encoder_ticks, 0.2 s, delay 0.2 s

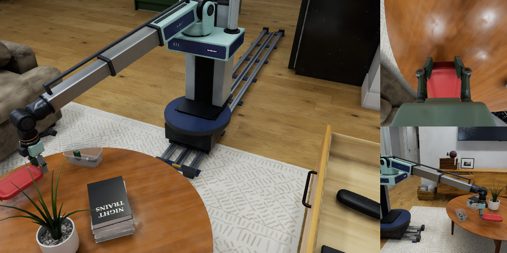R joints 16 78 265 260 0 -77 -8, 981 -264 475, 2 -1 -100, 14 99 0, 49. Torso joints 416. Camera 1545 657 1333, -74 -34 -59, -42 91 1
2228,2936,265,260,2048,1173,1962,49,416

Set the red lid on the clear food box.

2203,2945,227,222,2037,1193,2226,36,416
